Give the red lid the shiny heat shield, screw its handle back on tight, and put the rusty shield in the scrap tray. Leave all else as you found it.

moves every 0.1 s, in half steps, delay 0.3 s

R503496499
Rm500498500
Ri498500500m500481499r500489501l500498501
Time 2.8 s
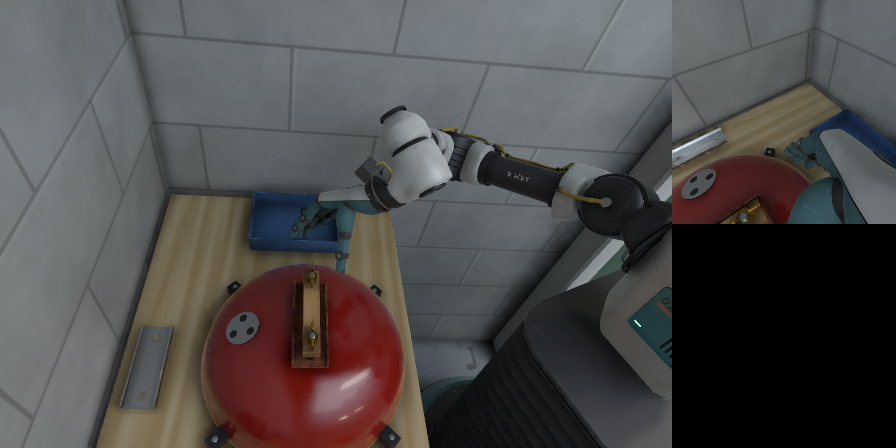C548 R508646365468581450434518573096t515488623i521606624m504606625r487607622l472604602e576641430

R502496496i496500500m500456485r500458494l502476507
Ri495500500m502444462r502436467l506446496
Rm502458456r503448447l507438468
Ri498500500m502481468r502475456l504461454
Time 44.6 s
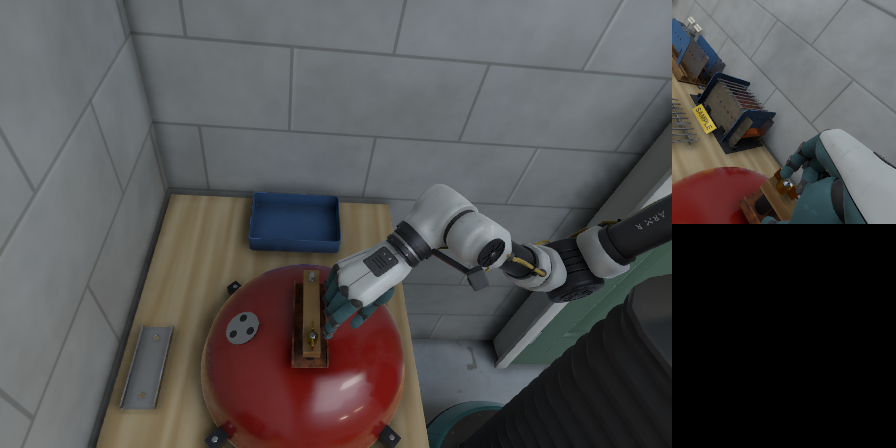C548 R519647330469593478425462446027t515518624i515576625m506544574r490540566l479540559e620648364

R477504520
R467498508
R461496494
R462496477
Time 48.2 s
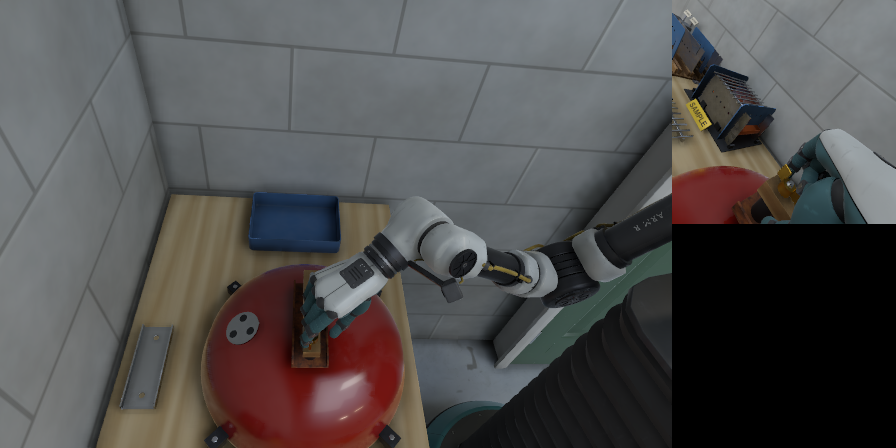C548 R512652327469593478425462446027t515518624i513577625m506544574r490540566l479540559e617647359

R480496541i501495500
R463498524i500495500
R453498501i499496500
R458496477
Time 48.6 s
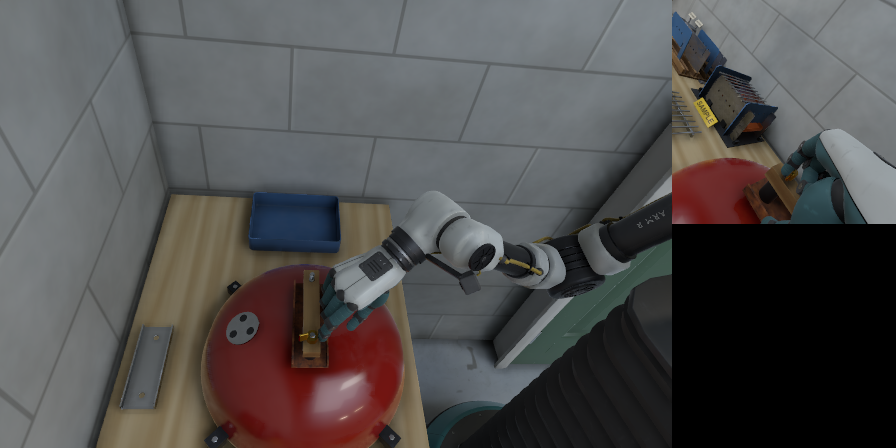C548 R518652332469593478425462446029t515518624i515579625m506544574r490540566l479540559e621648368

R476498459i499502500
R500498451i499504500
R523498453i499505500
R541496471i500504500
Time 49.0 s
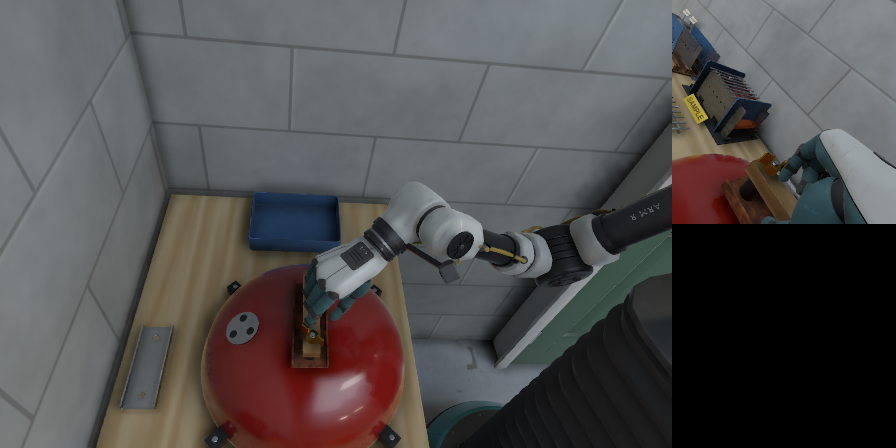C548 R510651334469592478425462446024t515518624i516571625m506544574r490540566l479540559e615645368

R551496496
R544496519
R528496538i501497500
R503496544i501495500
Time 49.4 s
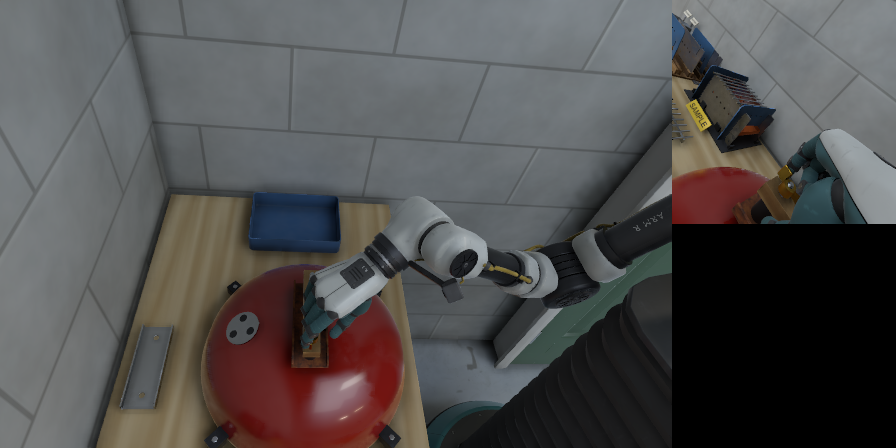C548 R512651327469593478425462446027t515518624i514577625m506544574r490540566l479540559e617647359

R480498541i501494500
R462498524i500494500
R453498501
R459496475i498500500
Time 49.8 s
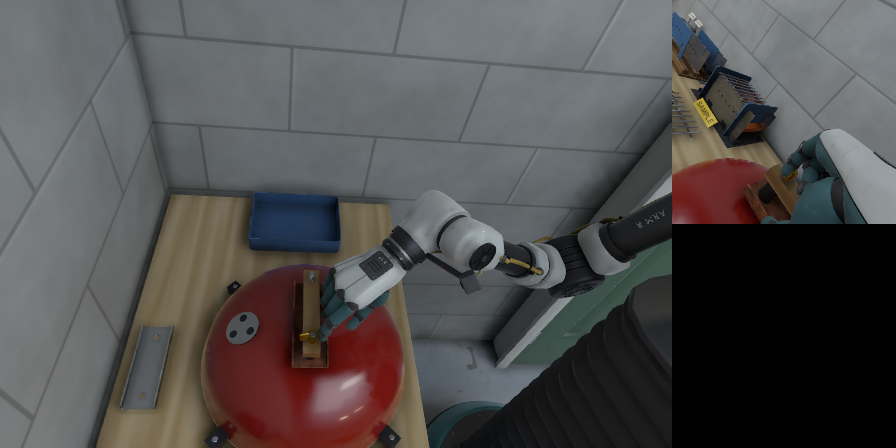C548 R518651332469593478425462446029t515518624i515579626m506544574r490540566l479540559e621648368

R479496456i499501500
R501496453i500502500
R519496462i500502500
R527496477
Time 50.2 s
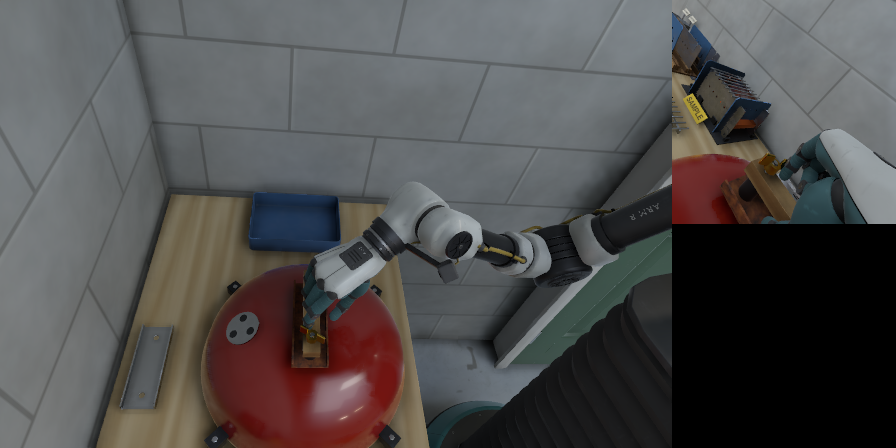C548 R510651334469593478425462446026t515518624i515574626m506544574r490540566l479540559e615645368

R528496489
R521498497
R513498500
R509498500
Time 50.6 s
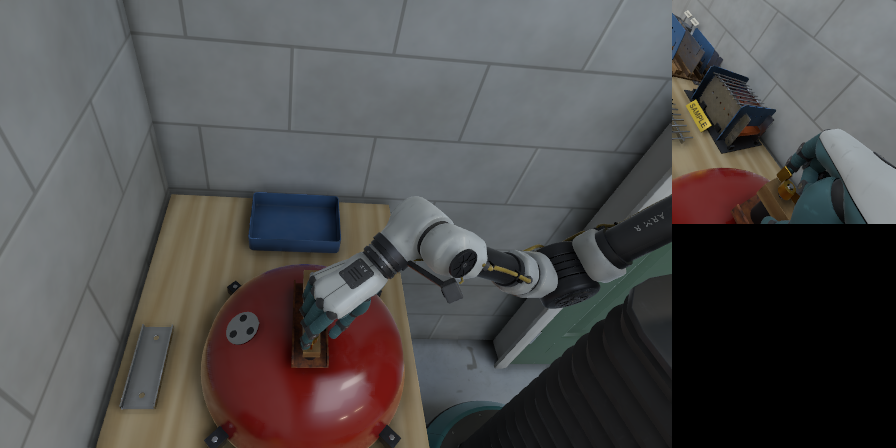C548 R511651327469593478425462446027t515518624i515576626m506544574r490540566l479540559e616647359

hold
hold
hold
R497492496504498495500t500505500i500495500
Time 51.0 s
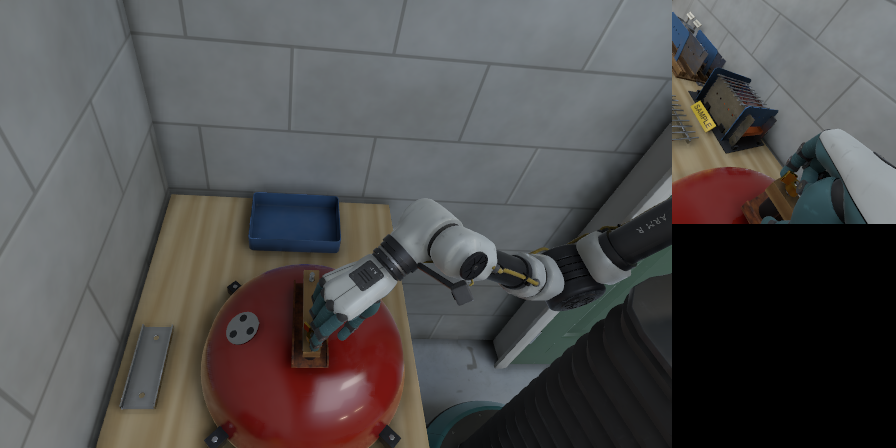C548 R514651327469593478425462446027t515518624i515576626m506544574r490540566l479540559e618648359

R493488492509494491500
R487484489511492487500t500505500i500495500
R486484488512492484500t500504500i500494500
R486484488515492483500t500504500i500494500
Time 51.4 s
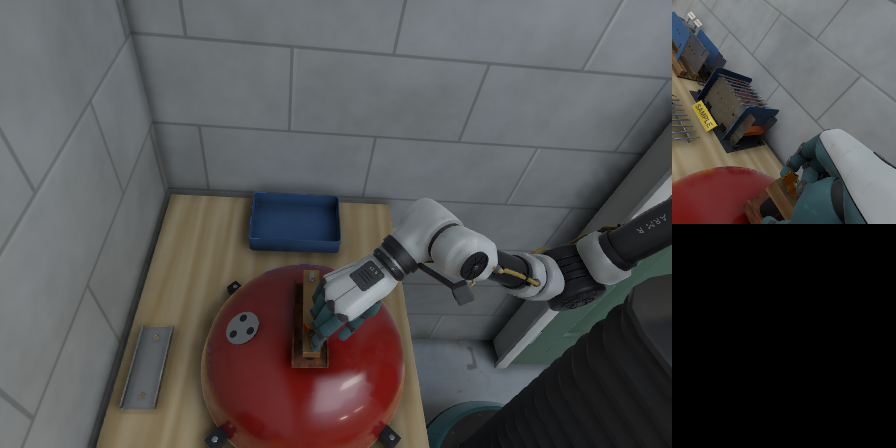C548 R514651327470593479425463445026t515519624i515575626m506544574r490540566l479540559e618647359

R486484488515490483500t500504500i500494500
R489486490514490485500t500505500i500494500
R492486494511492487500t500505500i501494500
R496488494506496492500t500505500i501494500
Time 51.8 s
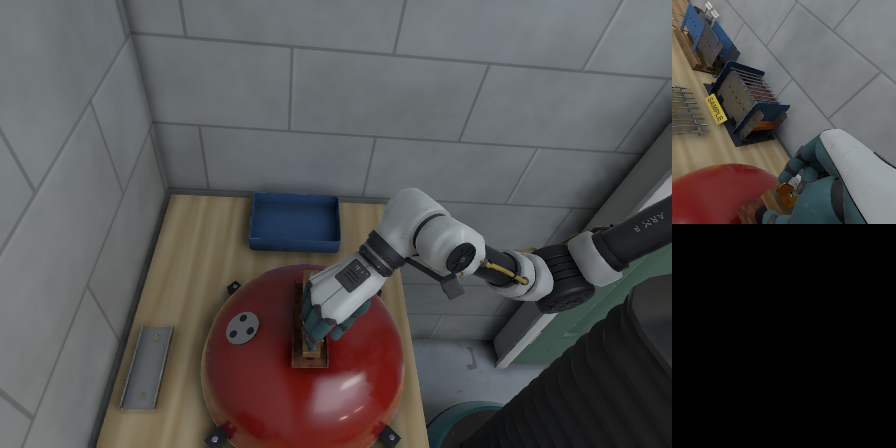C548 R512649325481597485425476439016t515525625i515568626m506544574r490540566l479540559e608643354

Rt500505500i501494500
Rt499505500i500494500
Rt499505500i500494500
R503498499t500505500i501494500
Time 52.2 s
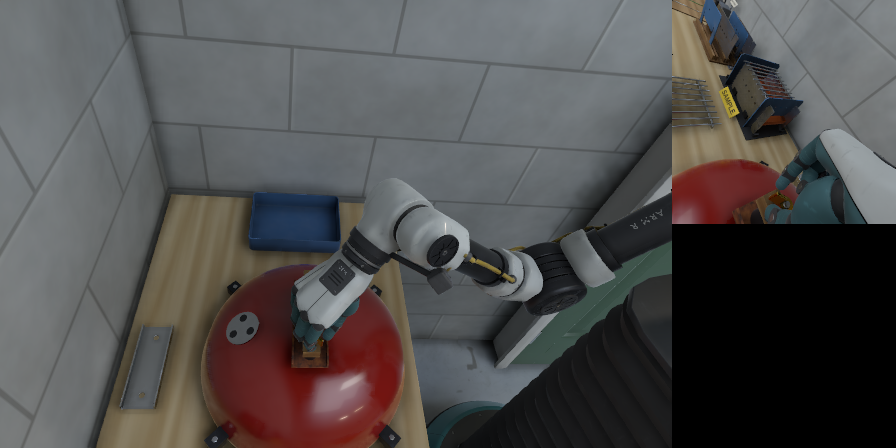C548 R510647324490599492427487433007t515530625i516561626m506544574r490540566l479540559e601638351

Rt500505500i501495499
Rt500505500
Rt500504499i500495499
Rt501508497i501491497m500500498r500500498l500500499
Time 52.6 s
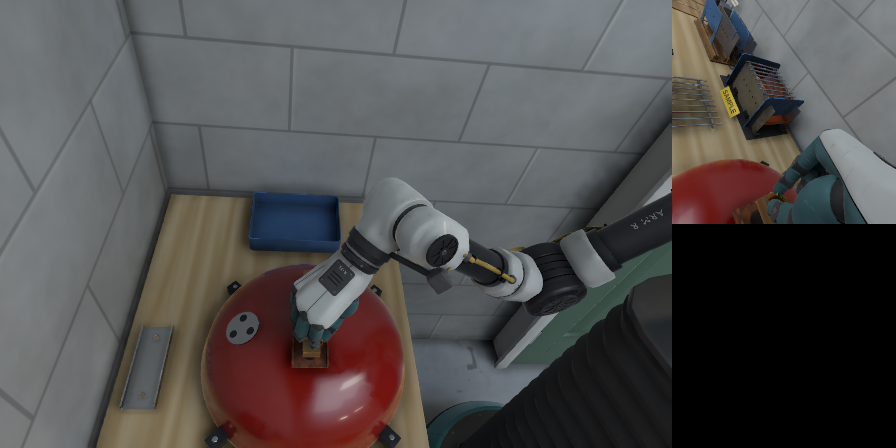C548 R510647324491599492427488433000t515536625i516554626m506544574r490540566l479540559e601638350

Rt501511495i502486495m500500497r500500497l500500497
Ri502487495m500500497
R503494499t501512496i502487495m500500497r500500497
R503484499t502513496m500500497r500500497l501501498
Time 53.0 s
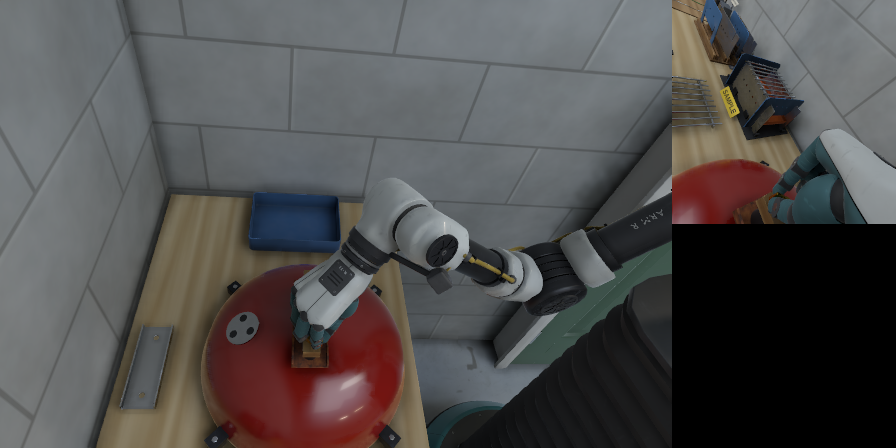C548 R510647324491599492427488433000t515538625i516553626m506544574r490540566l479540559e601638350

R503474499i502489496m500500497l501501498
R503468499m500500497r500500497l501501498
R506470501502502501500i502488496m500500497l500500498
R529484519502506505500t502512496m500500497r500500497l500500498
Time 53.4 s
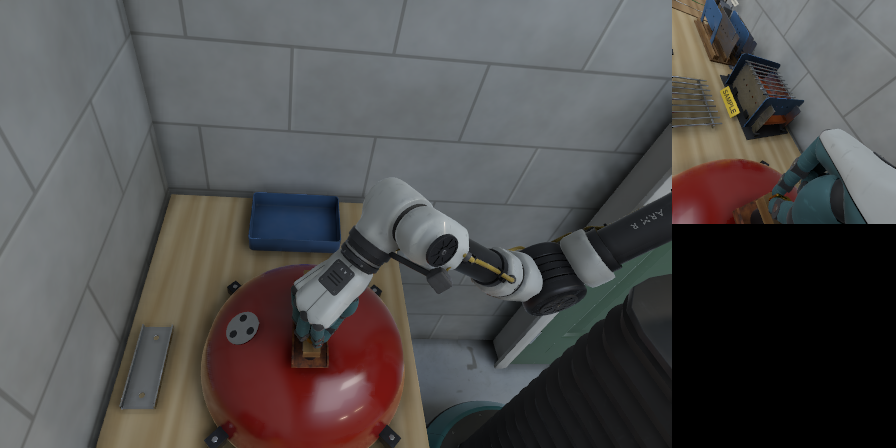C548 R510647324491599492427488433000t515537624i517551625m506544570r490540562l479540556e601637350

R556502541501510512500
R575526566499516520500m500500497r500501498l500501498
R579538579498522526500
R574550585499526529500
